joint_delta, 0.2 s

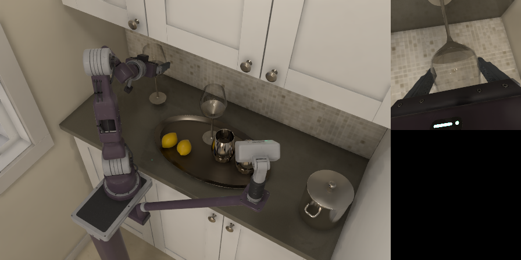R joints -40 12 -6 124 54 -26 -38, 558 165 1138, 87 16 -47, -18 98 0, 98. Camera -377 -590 2116, 56 34 -76, 52 -85 0

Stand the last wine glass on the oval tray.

R490494448489624478419490
